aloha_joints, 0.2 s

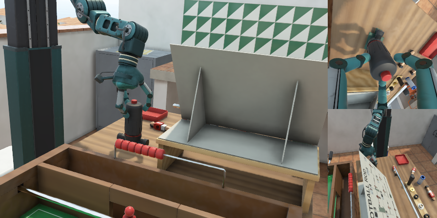R joints 9 43 43 -22 -79 -104, 590 -79 139, -4 29 -96, -14 94 30, 59, tips 0 -38 152, 32 18 152, -33 19 152. Torso joints 829. Camera 1301 -854 480, -57 76 -31, 79 62 6
[0.156, 0.746, 0.743, -0.384, -1.375, -1.817, 0.40, 0.000, -0.038, 0.152, 0.032, 0.018, 0.152, -0.033, 0.019, 0.152, 0.829]

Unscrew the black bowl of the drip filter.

[0.153, 0.742, 0.751, -0.387, -1.583, -1.324, 0.40, 0.000, -0.037, 0.152, 0.033, 0.019, 0.152, -0.034, 0.019, 0.152, 0.829]
